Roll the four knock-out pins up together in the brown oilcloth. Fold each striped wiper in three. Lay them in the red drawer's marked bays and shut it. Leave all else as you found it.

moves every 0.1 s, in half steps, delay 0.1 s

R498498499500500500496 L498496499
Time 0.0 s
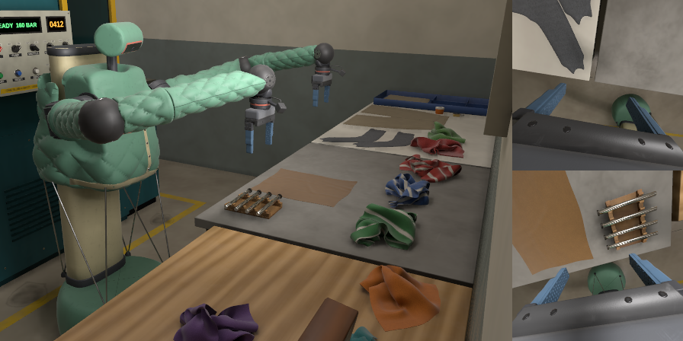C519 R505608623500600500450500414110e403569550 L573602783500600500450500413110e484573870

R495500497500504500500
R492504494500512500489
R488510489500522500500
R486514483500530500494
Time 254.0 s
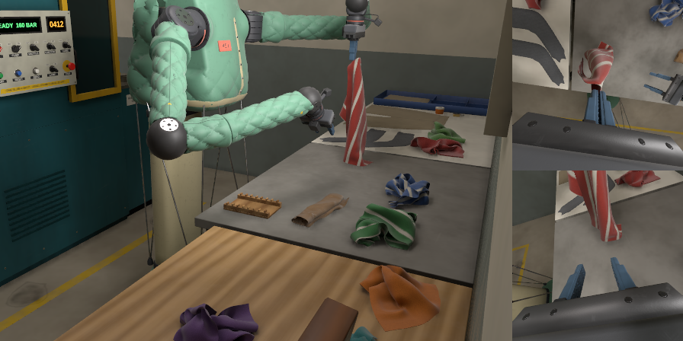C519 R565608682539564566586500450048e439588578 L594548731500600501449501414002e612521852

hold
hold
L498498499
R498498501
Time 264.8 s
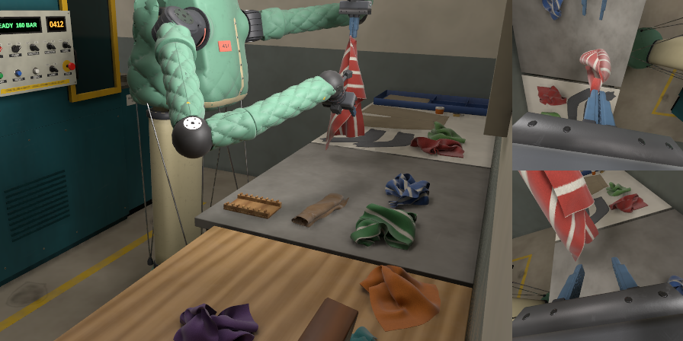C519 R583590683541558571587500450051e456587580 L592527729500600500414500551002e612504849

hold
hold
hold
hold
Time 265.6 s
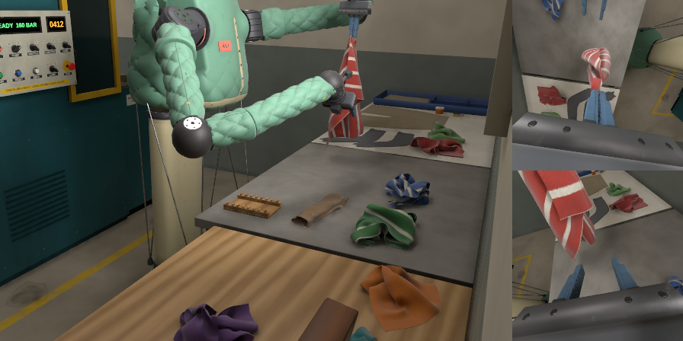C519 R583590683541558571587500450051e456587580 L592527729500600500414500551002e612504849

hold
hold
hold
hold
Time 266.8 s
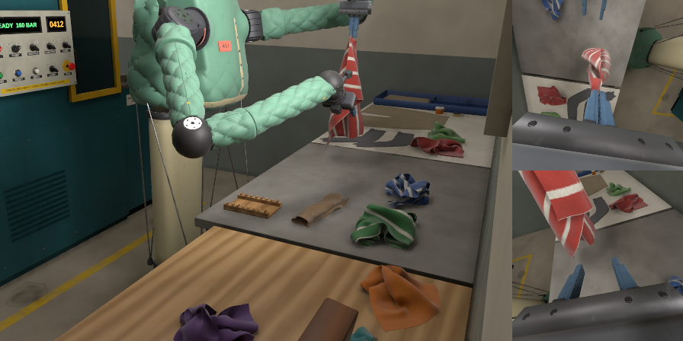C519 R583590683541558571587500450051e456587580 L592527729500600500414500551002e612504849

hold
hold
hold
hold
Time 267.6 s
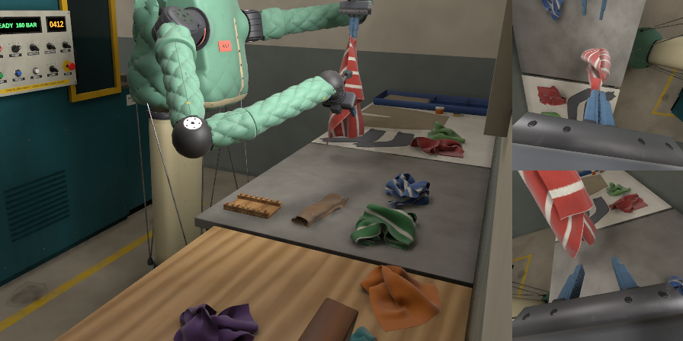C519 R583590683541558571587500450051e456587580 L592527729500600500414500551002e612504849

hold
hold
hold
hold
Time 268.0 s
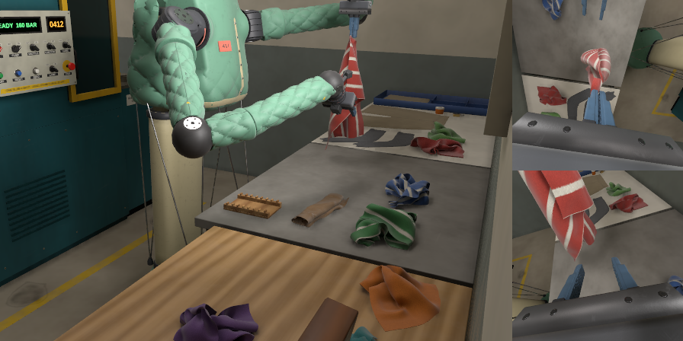C519 R583590683541558571587500450051e456587580 L592527729500600500414500551002e612504849

hold
hold
hold
hold
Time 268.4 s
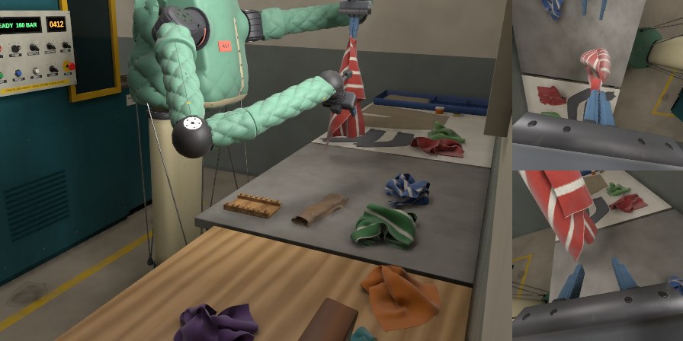C519 R583590683541558571587500450051e456587580 L592527729500600500414500551002e612504849

hold
hold
hold
hold
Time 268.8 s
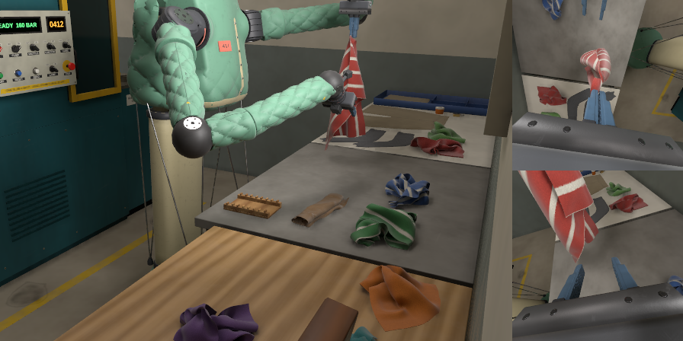C519 R583590683541558571587500450051e456587580 L592527729500600500414500551002e612504849

hold
hold
hold
hold
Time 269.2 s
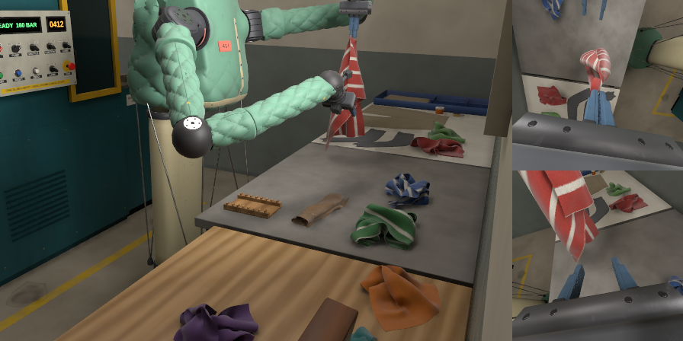C519 R583590683541558571587500450051e456587580 L592527729500600500414500551002e612504849

hold
hold
hold
hold
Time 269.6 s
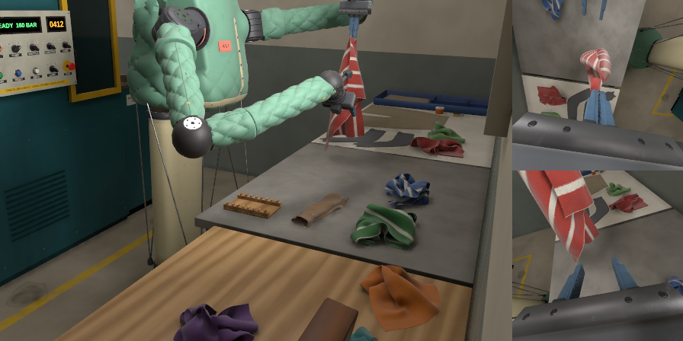C519 R583590683541558571587500450051e456587580 L592527729500600500414500551002e612504849

hold
hold
hold
hold
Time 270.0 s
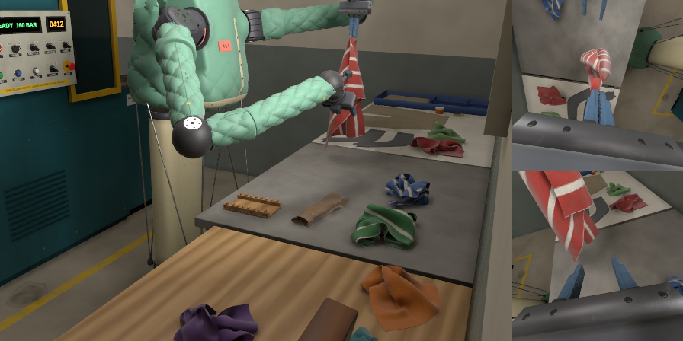C519 R583590683541558571587500450051e456587580 L592527729500600500414500551002e612504849

hold
hold
hold
hold
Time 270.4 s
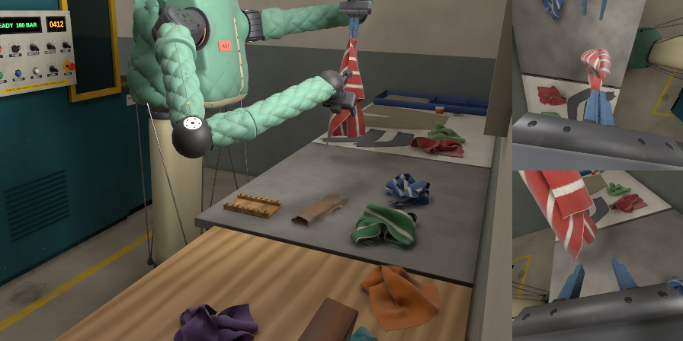C519 R583590683541558571587500450051e456587580 L592527729500600500414500551002e612504849

hold
hold
hold
hold
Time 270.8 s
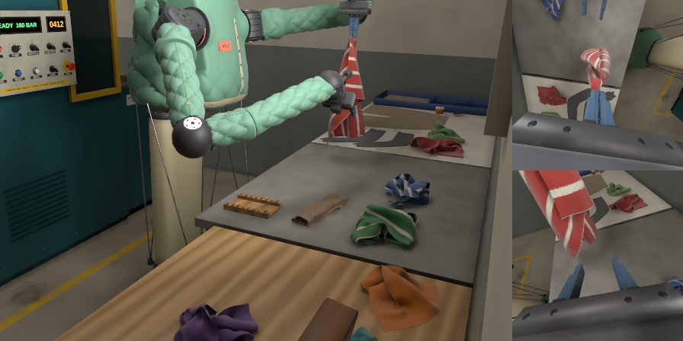C519 R583590683541558571587500450051e456587580 L592527729500600500414500551002e612504849

hold
hold
hold
hold
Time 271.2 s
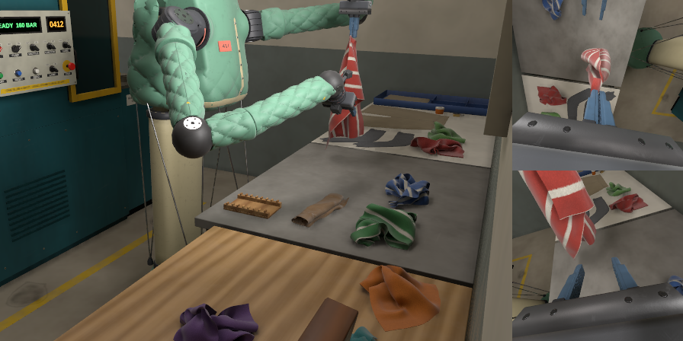C519 R583590683541558571587500450051e456587580 L592527729500600500414500551002e612504849

hold
hold
hold
hold
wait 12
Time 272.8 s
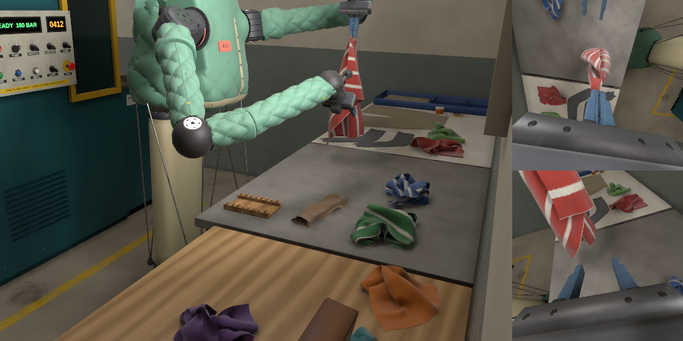C519 R583590683541558571587500450051e456587580 L592527729500600500414500551002e612504849

hold
hold
hold
hold
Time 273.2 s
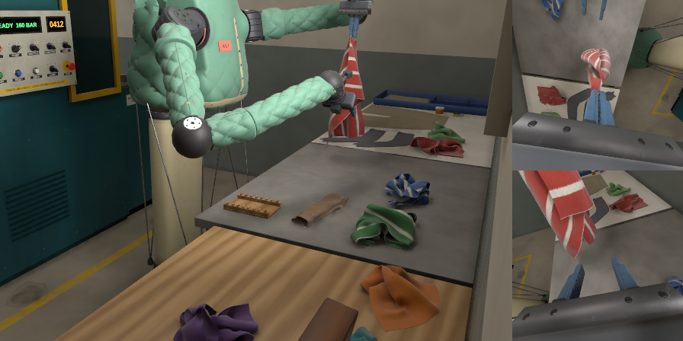C519 R583590683541558571587500450051e456587580 L592527729500600500414500551002e612504849

hold
hold
hold
hold
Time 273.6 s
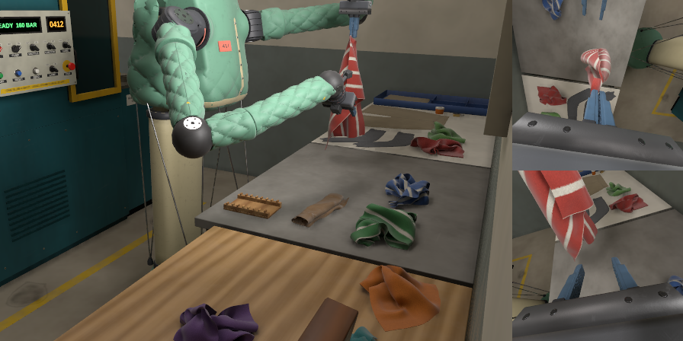C519 R583590683541558571587500450051e456587580 L592527729500600500414500551002e612504849

hold
hold
hold
hold
hold
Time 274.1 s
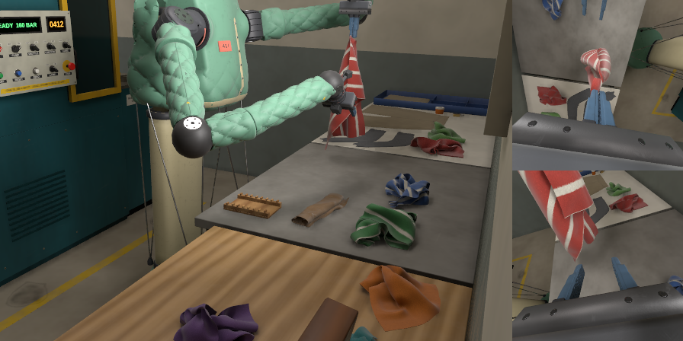C519 R583590683541558571587500450051e456587580 L592527729500600500414500551002e612504849

hold
hold
hold
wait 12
R495494506503506497497
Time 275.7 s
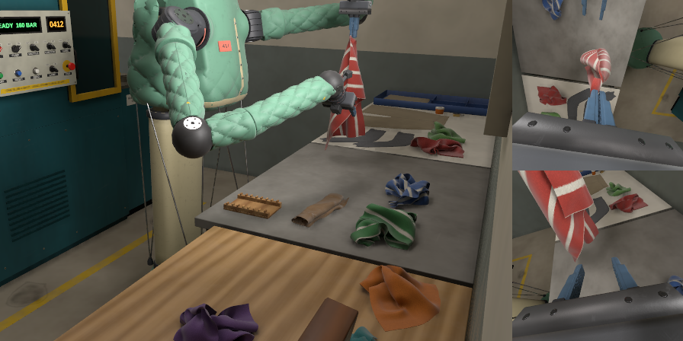C519 R583590683541558571587500450051e456587580 L592527729500600500414500551002e612504849

R491490511506514494500
R486488517511522488500
R483484520512528486500
R480484523514530485500
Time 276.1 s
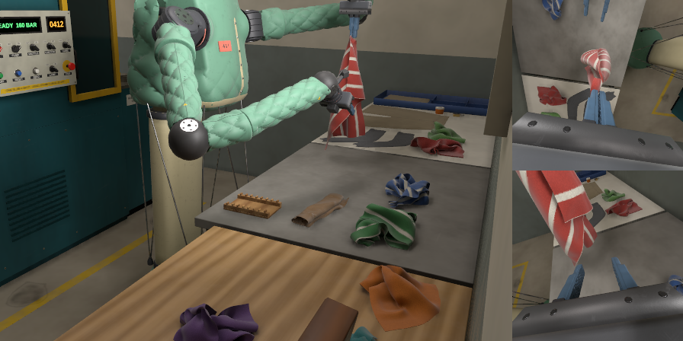C519 R582589686552552568580499440051e450591581 L592527729500600500414500551002e612504849

R480480523516530485500
R482482522516530485495
R482482522514530485493
R484484522514530485500
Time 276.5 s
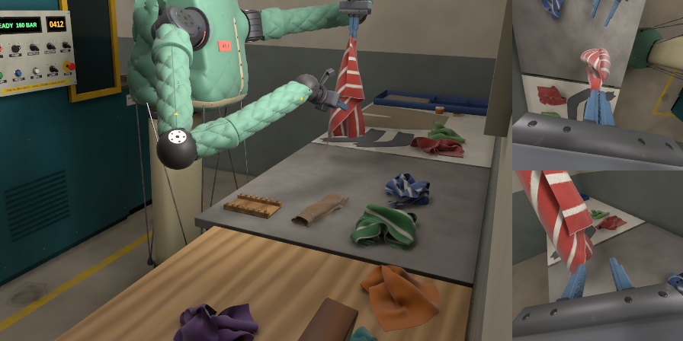C519 R578586690570539560566498424041e442602587 L592527729500600500414500551002e612504849

R484484524514530483500
R488484529511530482500
R491482532509532483500
R494482535507532483500
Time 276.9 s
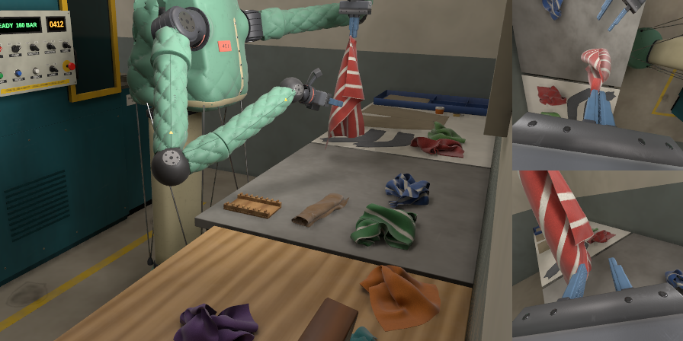C519 R576583695583527548550499414041e436617600 L592527729500600500414500551002e612504849

R495484539507532483497
R499486538505532482497
R499484538505532482500
R499484538505532482500e491580674
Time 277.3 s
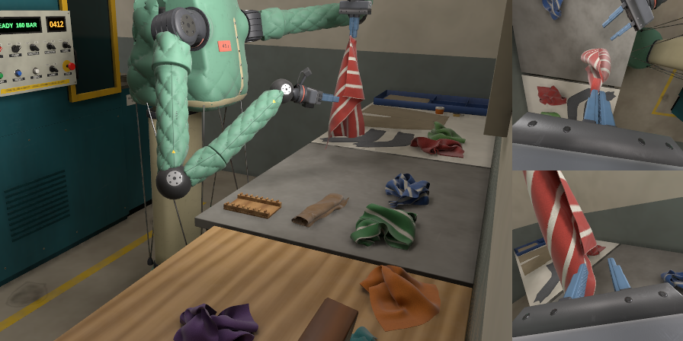C519 R575580703596512527527498404038e433644638 L593527730500600500414500551002e613504849

R497486539505532484500e488566677
R497488530504526486500
R498490521501518491500
R499496509501510496500
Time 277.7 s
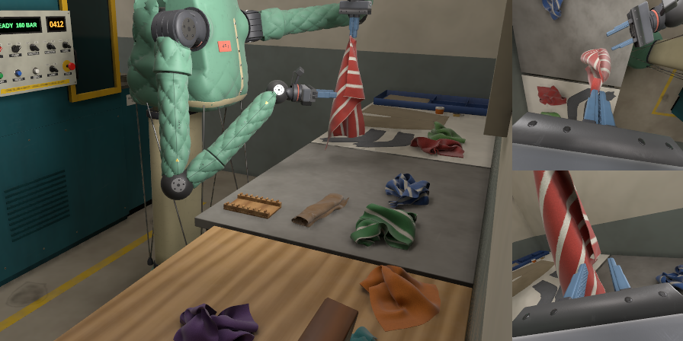C519 R575577710600501508508500400038e430654667 L592527730500600499414500551002e613504849

hold
hold
R496496499
R496496501
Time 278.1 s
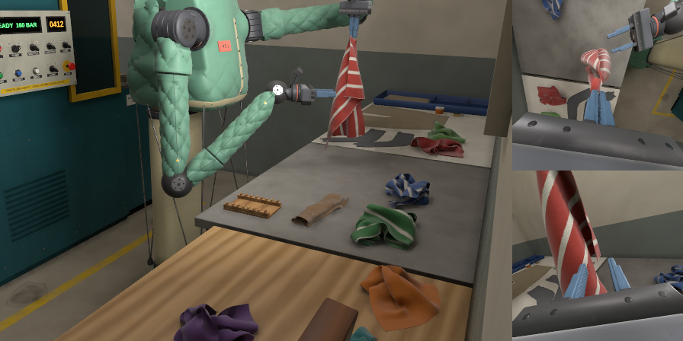C519 R576577710600501505505500400038e429655670 L593527729500600500414500551002e613504848

hold
hold
L496496499
hold
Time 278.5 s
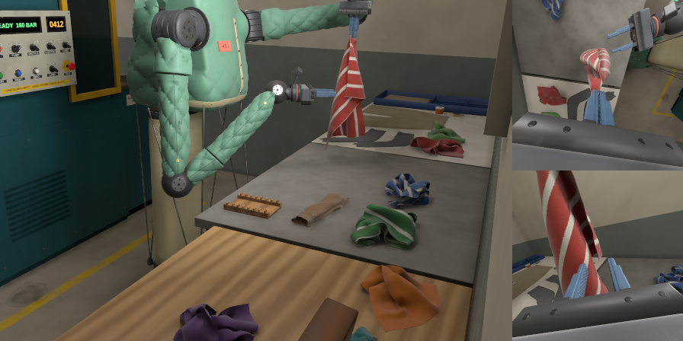C519 R576577711600500505505500400038e429655671 L592527730500600499414500551002e613504849

hold
hold
hold
hold
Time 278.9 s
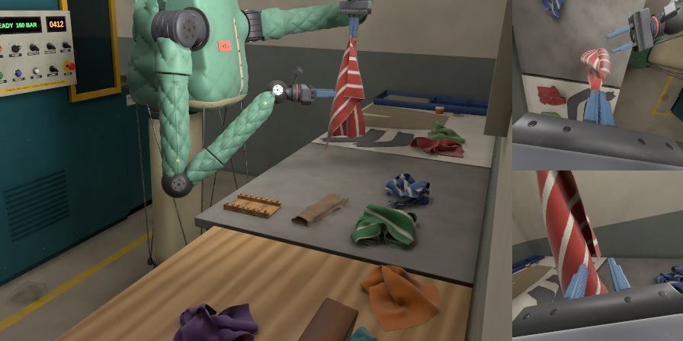C519 R576577711600500505505500400038e429655671 L592527729500600500414500551002e613504848

hold
R504498499500500500497
R513498496500500500492
R524496495
R528496496
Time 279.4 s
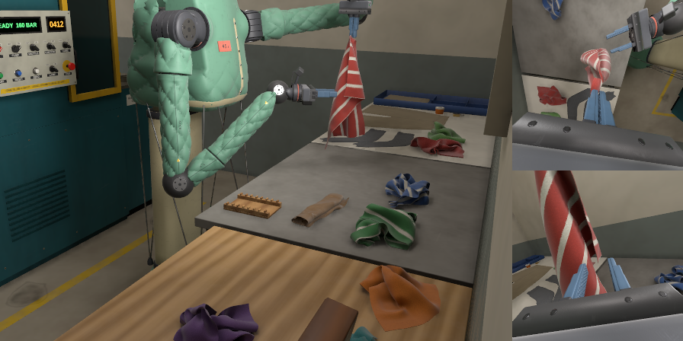C519 R578577710600501505505500400030e432654670 L592527729500600500414500551002e613504849

R530498497
R533498498
R532496501
R532496501
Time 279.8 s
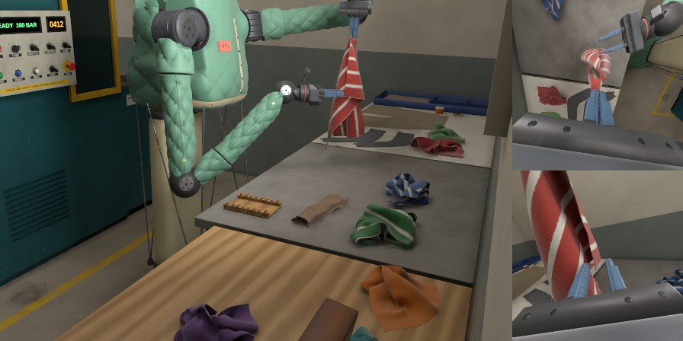C519 R585577710600501505505500400030e439654670 L592527729500600500414500551002e613504848

R532496501
R530498501
R523498501
R515498500
